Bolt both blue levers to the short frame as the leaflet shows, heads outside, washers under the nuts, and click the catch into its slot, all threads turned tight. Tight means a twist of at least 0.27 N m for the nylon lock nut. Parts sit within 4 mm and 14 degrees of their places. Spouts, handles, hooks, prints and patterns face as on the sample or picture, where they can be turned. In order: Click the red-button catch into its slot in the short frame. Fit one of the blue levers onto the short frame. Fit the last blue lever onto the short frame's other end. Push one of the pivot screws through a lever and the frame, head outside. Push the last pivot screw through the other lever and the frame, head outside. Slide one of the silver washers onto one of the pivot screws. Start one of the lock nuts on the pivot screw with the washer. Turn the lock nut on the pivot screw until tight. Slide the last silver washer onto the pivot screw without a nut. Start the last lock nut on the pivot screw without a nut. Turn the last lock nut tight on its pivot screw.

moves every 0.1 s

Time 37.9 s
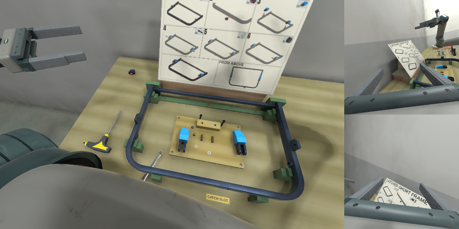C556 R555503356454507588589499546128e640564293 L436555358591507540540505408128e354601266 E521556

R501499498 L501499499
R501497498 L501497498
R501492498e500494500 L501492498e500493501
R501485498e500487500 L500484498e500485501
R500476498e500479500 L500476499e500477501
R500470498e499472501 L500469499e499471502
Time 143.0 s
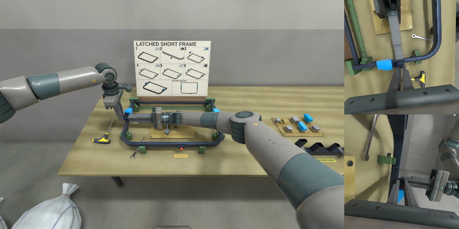C545 R443637386400500499500400499016e568596337 L434639386500600500501500400008e377559323 E500545

R501498499475500500484
R501498499450500500500
R501499499430500500500
R500499499425500500500
R501499499424500500500
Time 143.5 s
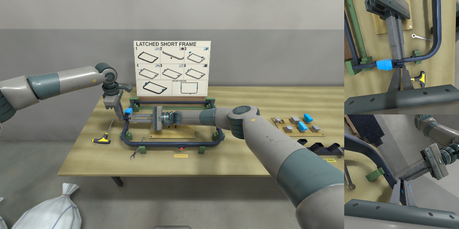C545 R442637386400500499499428570010e566592339 L433639386500600499501499400008e377559323 E500545

R501499499424500500500
R501499499424500500500
R501499499424500500500
R501499499423500500500
R501499499423500500500
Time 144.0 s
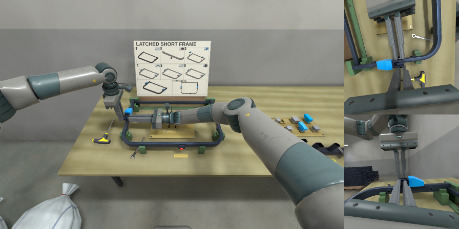C545 R443637386400500499499521598010e562585342 L434639386500600499501499400008e377559323 E500545

R501499499423500500500
R501499499424500500500
R501499499424500500500
R501499499428500500500
R501499499448500500500
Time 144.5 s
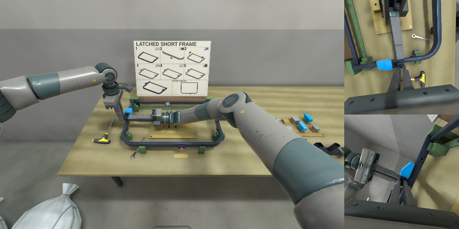C545 R443637386400500499499599515010e558581343 L434639386500600500501500400008e377559323 E500545

R501499499476500500510
R501499499516500500506e502507498
R501499499547500500500
R501499498567500500500
R501498498574500500500
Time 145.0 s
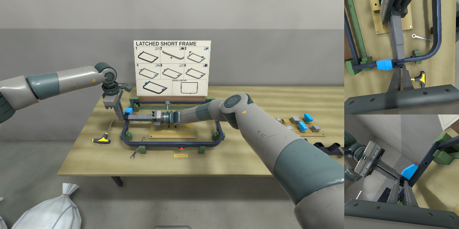C545 R442637386400500499499585553016e559582343 L433638386500600500501500400008e377559323 E500545

R501498498576500500500
R501498499577500500500
R501499499577500500500
R501498499577500500500
R501499499576500500500
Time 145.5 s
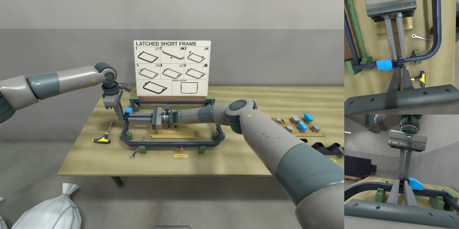C545 R442637386400500499499489599016e563587341 L434638386500600500501500400008e377559323 E500545

R501498499576500500500
R501499498576500500500
R501499498576500500500
R501499499576500500500e503521491
R501499499572500500500
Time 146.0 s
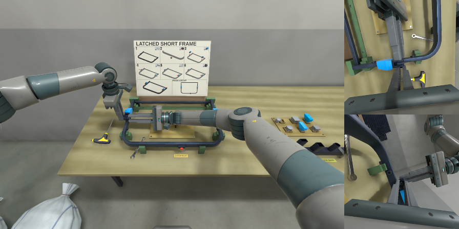C545 R442637386400500499499406533016e566593339 L434638386500600500501500400008e377559323 E500545

R501499499552500500500
R501499499523500500484
R501499499484500500500
R501499499453500500500
R501499499433500500500
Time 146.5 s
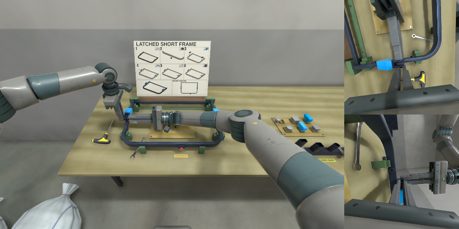C545 R442637386400500499499405532010e567595338 L434639386500600500501500400008e377559323 E500545

R501499499426500500500
R501499499424500500500
R501499499424500500500
R501499499423500500500
R501499499423500500500
